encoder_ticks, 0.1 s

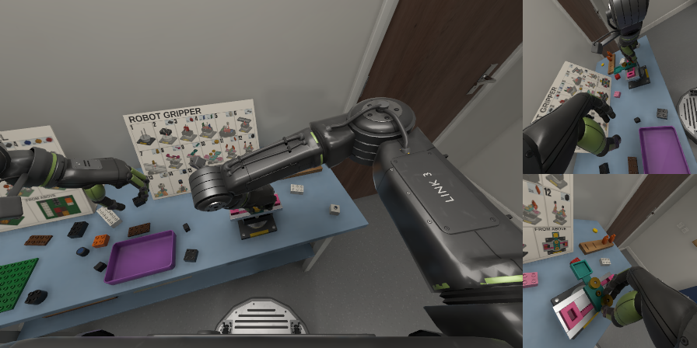R joints 95 -2 -104 106 76 -111 156, 376 17 950, 1 -2 -100, 64 -76 2, 16, tips 13 32 124, 24 63 125, 6 63 125, -10 43 56, -22 42 51. L joints 103 96 -94 129 106 -62 -19, 339 307 1037, 1 0 -100, -64 77 0, 31, tips 15 -24 124, 24 -70 126, 6 -70 125, -10 -40 66, -21 -39 59. Torso joints 438. Base. Head 0 49. Camera 100 4 1404, 66 0 -75, 0 -100 0
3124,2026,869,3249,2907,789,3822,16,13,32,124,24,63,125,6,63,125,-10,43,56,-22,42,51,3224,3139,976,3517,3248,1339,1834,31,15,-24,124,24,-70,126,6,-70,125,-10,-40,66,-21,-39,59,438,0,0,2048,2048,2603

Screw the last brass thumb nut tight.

3125,2028,870,3248,2907,789,3817,1,18,51,117,22,54,122,6,55,122,-10,43,55,-21,42,52,3224,3139,976,3517,3249,1339,1834,31,15,-24,125,24,-70,126,6,-70,125,-10,-40,66,-21,-39,59,438,0,0,2048,2047,2602
